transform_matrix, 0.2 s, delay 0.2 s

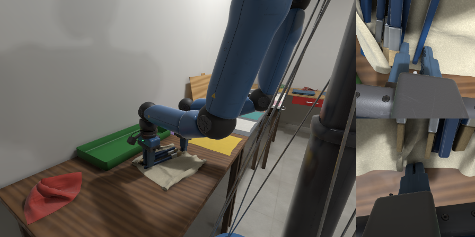R 411 -100 14, 1 -1 -100, 100 1 1, 2. L 459 107 26, 1 -1 -100, -97 25 -1, 20. Base. Camera -2 626 456, 50 -80 -32, -84 -54 4
right matrix: -0.008 1.000 0.008 0.411 1.000 0.008 -0.008 -0.100 -0.008 0.008 -1.000 0.014; gripper: 0.002
left matrix: -0.250 -0.968 0.011 0.459 -0.968 0.250 -0.006 0.107 0.003 -0.012 -1.000 0.026; gripper: 0.020
base: 0.000 0.000 0.000

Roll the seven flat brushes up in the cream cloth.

right matrix: -0.008 1.000 0.005 0.412 1.000 0.008 -0.008 -0.100 -0.008 0.005 -1.000 0.013; gripper: 0.006
left matrix: -0.250 -0.968 0.000 0.457 -0.968 0.250 -0.002 0.108 0.001 -0.001 -1.000 0.016; gripper: 0.021
